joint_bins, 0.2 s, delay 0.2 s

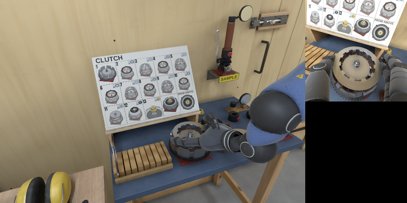R joints 109 28 -126 122 -51 -61 -105, 845 -82 105, 88 6 -47, 11 -99 8, 138, tips 0 -74 184, 15 91 178, -15 82 181. Torso joints 608. Base. Camera 438 233 535, 80 -33 -50, -41 -91 -6

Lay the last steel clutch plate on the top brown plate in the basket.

128 128 128 128 129 128 128 238 128 124 127 128 130 127 128 133 127 128 128 128 128
